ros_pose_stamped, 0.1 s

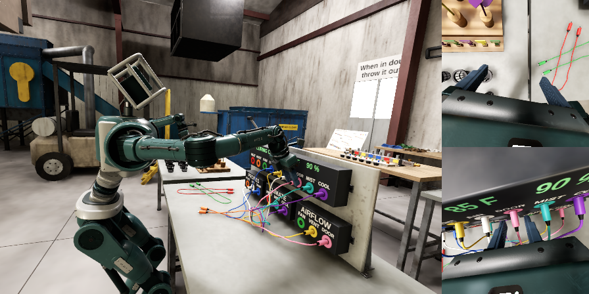R 629 -392 222, 52 -1 -86, -2 -100 0, 38. L 396 386 223, 36 -9 -93, -25 -97 0, 110. Base. Camera 77 -1038 469, 35 92 -16, 94 -35 5
right_pose: {position: {x: 0.6294, y: -0.3918, z: 0.2218}, orientation: {x: 0.963, y: -0.007, z: 0.269, w: 0.002}}
right_gripper: {position: 0.0381}
left_pose: {position: {x: 0.3957, y: 0.3861, z: 0.2232}, orientation: {x: 0.974, y: -0.126, z: 0.189, w: 0.023}}
left_gripper: {position: 0.1100}
base: {forward: 0.0000, left: 0.0000, turn_left: 0.000}

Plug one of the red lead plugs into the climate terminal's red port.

right_pose: {position: {x: 0.6254, y: -0.3908, z: 0.2258}, orientation: {x: 0.963, y: -0.007, z: 0.269, w: 0.002}}
left_pose: {position: {x: 0.3959, y: 0.3861, z: 0.2234}, orientation: {x: 0.974, y: -0.126, z: 0.189, w: 0.023}}
base: {forward: 0.0001, left: 0.0000, turn_left: 0.000}
